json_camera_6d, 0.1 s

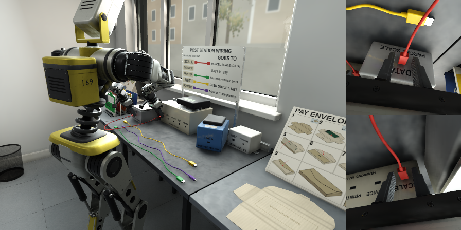R -84 1 1389, 37 75 55, -59 -27 76, 33. L -274 -10 1406, 36 76 54, -59 -26 76, 33. Base. Camera 1248, 2 -95 -31
{"right": {"position": [-0.084, 0.001, 1.389], "rotation": [-0.717, 0.605, -0.345, -0.592, -0.269, 0.760], "gripper": 0.033}, "left": {"position": [-0.274, -0.010, 1.406], "rotation": [-0.722, 0.595, -0.354, -0.590, -0.260, 0.765], "gripper": 0.033}, "base": [0.000, 0.000, 0.000]}

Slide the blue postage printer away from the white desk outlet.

{"right": {"position": [-0.086, -0.002, 1.385], "rotation": [-0.718, 0.604, -0.345, -0.592, -0.269, 0.760], "gripper": 0.033}, "left": {"position": [-0.276, -0.012, 1.404], "rotation": [-0.721, 0.590, -0.364, -0.596, -0.261, 0.759], "gripper": 0.033}, "base": [0.000, 0.000, 0.000]}
